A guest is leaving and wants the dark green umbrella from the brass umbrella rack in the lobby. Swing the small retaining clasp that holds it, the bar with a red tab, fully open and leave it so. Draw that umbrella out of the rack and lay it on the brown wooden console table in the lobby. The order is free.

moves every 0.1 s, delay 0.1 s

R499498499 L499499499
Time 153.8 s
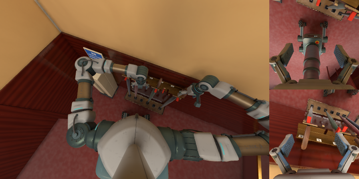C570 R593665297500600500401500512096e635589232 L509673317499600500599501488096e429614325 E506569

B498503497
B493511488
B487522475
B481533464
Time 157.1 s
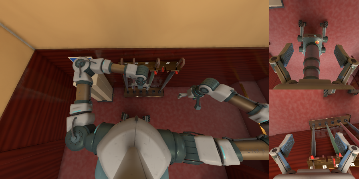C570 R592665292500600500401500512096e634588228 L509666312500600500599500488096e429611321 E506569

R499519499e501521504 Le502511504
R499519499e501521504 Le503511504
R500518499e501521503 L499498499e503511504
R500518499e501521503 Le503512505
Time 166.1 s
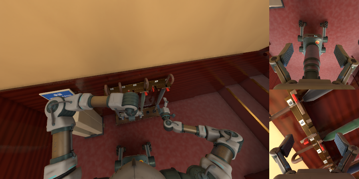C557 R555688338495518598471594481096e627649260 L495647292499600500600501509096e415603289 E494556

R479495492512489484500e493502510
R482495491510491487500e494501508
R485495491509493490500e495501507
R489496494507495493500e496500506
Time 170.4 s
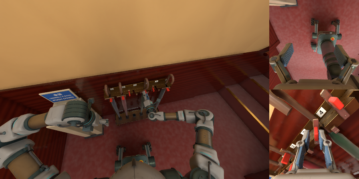C557 R522679356480500598570570514022e603644288 L444636277500600501600500509096e368604251 E494556

R491495497504499482500e489491510 L454489486e477511456
R490494498505499481500e488491510 L455488486e481511456
R491496497504500481500e488494509 L457489485
R491497497504500482500e487494509 L464490488
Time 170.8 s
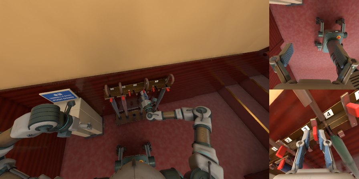C557 R518677355480500598586547518022e599640292 L424631272500600501600500509096e360608231 E494556

R492498498504500482500 L473492491
R494499498504500481500 L486495495
R496498498504500482500
R498498497504500484500 L501498499
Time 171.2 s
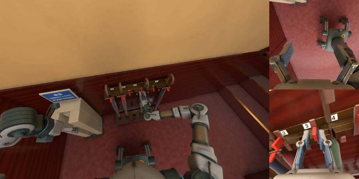C557 R515676354480501598595523519022e596638294 L414629269500600500600500509096e358610224 E494556

R499497494503499486512
R503497490502499490500
R507498486502500495527e503496499
R510499483501500498500
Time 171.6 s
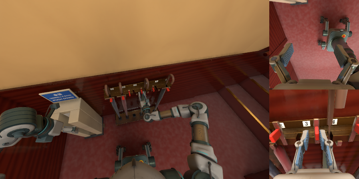C557 R515676351480501598598501520042e595635295 L414629269500600500600500509096e358610224 E494556

R510498482
R507499487
hold
hold
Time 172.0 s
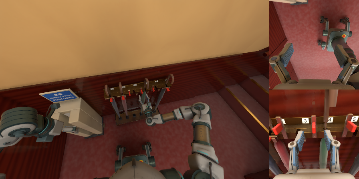C557 R518677346480500598598500520050e598636294 L414629269499600500600501509096e358610224 E494556

R501499500
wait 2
R502499499 L501497499
L502497499
R502499499 L502497499
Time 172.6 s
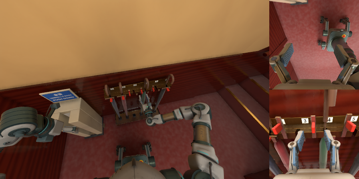C557 R519677346480500598598500520050e598636294 L414629269500600500600500509096e358610224 E494556

hold
hold
hold
R504507502499496499524
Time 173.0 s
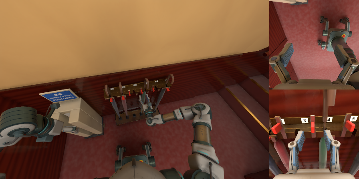C557 R519677346480500598598500520050e598636294 L414628269500600500600500509096e358610224 E494556

R507517505497492498500e514504491
R511527509496488498500e521507486
R514535510495485498500e524510482
R515538511495483497500e522510482
